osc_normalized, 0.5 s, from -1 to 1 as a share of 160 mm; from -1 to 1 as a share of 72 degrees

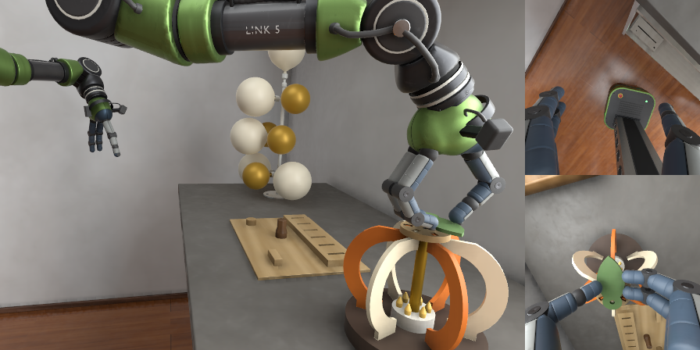R 462 -669 971, 5 -3 -100, -86 51 -6, 24, tips 0 -21 129, 12 20 130, -12 20 130. L 345 281 946, 11 -1 -99, 14 -99 2, 126, tips 0 75 145, 12 -74 147, -12 -74 147. Camera 44 -842 1098, 62 76 -19, 78 -63 5

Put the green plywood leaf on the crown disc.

[-0.003, -0.002, -0.021, 0.000, 0.000, 0.000, 0.86, 0.000, 0.000, 0.000, 0.000, 0.000, 0.000, 0.000, 0.000, 0.000, 0.000, 0.000, 0.000, 0.000, 0.000, 0.000, -1.00, 0.000, 0.000, 0.000, 0.000, 0.000, 0.000, 0.000, 0.000, 0.000]
